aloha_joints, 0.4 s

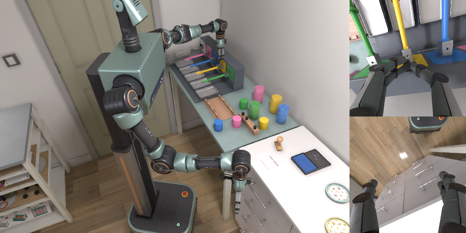R joints 17 1 86 1 -103 -90, 508 -246 931, 0 0 -100, 0 100 0, 126, tips 0 -75 146, 12 74 147, -12 74 147. L joints 17 68 40 64 -85 -118, 338 771 1034, 1 -3 -100, -30 95 -3, 7, tips 0 13 145, 12 -11 147, -12 -10 146. Torso joints 873. Base. Camera 474 -889 1976, -23 71 -66, 97 21 -10
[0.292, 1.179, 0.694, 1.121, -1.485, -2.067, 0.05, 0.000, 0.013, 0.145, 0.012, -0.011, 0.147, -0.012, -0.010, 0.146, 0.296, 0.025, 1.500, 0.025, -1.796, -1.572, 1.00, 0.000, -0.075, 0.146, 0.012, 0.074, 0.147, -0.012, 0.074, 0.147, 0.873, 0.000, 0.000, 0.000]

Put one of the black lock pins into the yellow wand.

[0.269, 1.164, 0.696, 1.118, -1.446, -2.062, 0.00, 0.000, 0.007, 0.143, 0.012, -0.005, 0.145, -0.012, -0.006, 0.144, 0.297, 0.025, 1.498, 0.025, -1.795, -1.572, 1.00, 0.000, -0.075, 0.146, 0.012, 0.074, 0.147, -0.012, 0.074, 0.147, 0.873, 0.000, 0.000, 0.000]
